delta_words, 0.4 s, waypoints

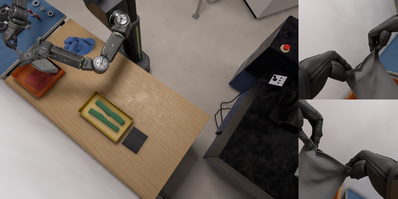R -820 988 621, -17 89 -42, -58 -43 -69, 0, tips 12 37 104, 19 43 106, 3 41 106, -11 38 102, -23 40 92. L -731 984 537, -52 84 12, 80 44 40, 0, tips 14 -31 105, 17 -43 106, 4 -40 106, -10 -38 102, -23 -70 92. Base. Camera 2095, 0 96 28, 100 0 0

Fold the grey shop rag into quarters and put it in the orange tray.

R left 32 down 24 near 37 tipnear 2 ccw 3 tipleft 1t507537476i496476487m502488492l500500500 L left 24 down 27 near 30 tipnear 1 ccw 4 tipleft 2t504463477i498523488m501512493r500500500 B501500500
